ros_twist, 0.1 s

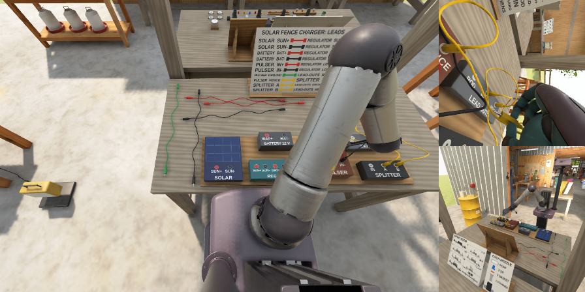R 357 -486 1019, -14 -69 -71, 98 -20 0, 0, tips 18 37 105, 19 58 108, 6 45 63, -10 43 56, -22 42 51. Base. Head 0 62. Camera 6 153 1643, 47 0 -88, 0 -100 0

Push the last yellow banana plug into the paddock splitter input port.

twist: {linear: {x: -0.099, y: -0.105, z: -0.132}, angular: {x: -0.24, y: -0.02, z: 0.33}}
gripper: {position: 0.000}
thumb: {thumb_x: 0.000, thumb_y: 0.000, thumb_z: 0.000}
index: {index_x: 0.000, index_y: 0.000, index_z: 0.000}
middle: {middle_x: 0.000, middle_y: 0.000, middle_z: 0.000}
ring: {ring_x: 0.000, ring_y: 0.000, ring_z: 0.000}
little: {little_x: 0.000, little_y: 0.000, little_z: 0.000}
cmd_vel: {linear: {x: 0.000, y: 0.000}, angular: {z: 0.00}}
head: {pan: 0.00, tilt: 0.00}
